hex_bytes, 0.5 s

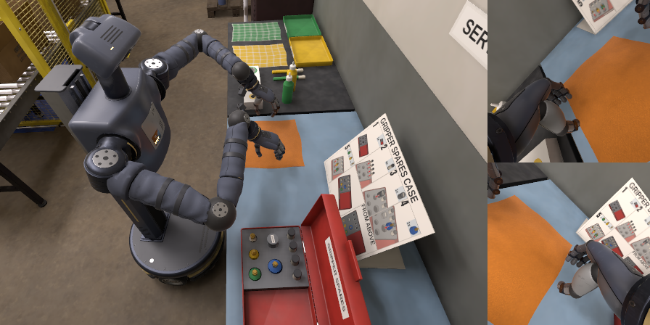R 64 799 684, 0 100 0, 99 0 12, 47, tips 15 16 124, 21 78 125, 4 78 125, -12 79 122, -27 81 109. L 66 808 927, 0 100 0, -99 0 14, 48, tips 15 -15 124, 21 -78 125, 4 -78 125, -12 -79 122, -28 -81 109. Base. Camera 880, -3 78 63, 100 4 0

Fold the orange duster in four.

8A281485D80D7F37ED81280080080080080080080080080080080080080080080080080080080080080080C800800800800800800800800800800800800800800800800800800
